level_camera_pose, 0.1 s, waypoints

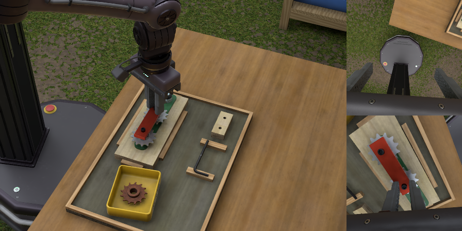R -27 877 864, 0 100 0, -69 0 73, 17. L -88 642 1198, 0 100 0, -14 0 -99, 110. Camera 956, 1 72 69, 100 -1 0
R493719466500600500431500573017 L478660549500600500486500401110

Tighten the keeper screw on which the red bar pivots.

R493719466500600500432500573000 L478660550500600500486500401110
